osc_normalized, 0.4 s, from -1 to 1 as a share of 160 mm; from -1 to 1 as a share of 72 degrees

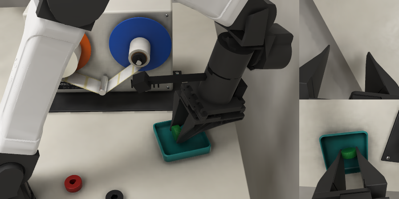R 354 -332 20, -18 17 -97, 21 97 14, 27. L 319 262 122, 46 -27 -85, -89 -22 -41, 75. Camera 70 -730 509, 38 66 -64, 85 -53 -4

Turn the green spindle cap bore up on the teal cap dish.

[0.012, -0.010, 0.020, -0.025, -0.072, -0.011, 0.38, 0.000, 0.000, 0.000, 0.000, 0.000, 0.000, -1.00]
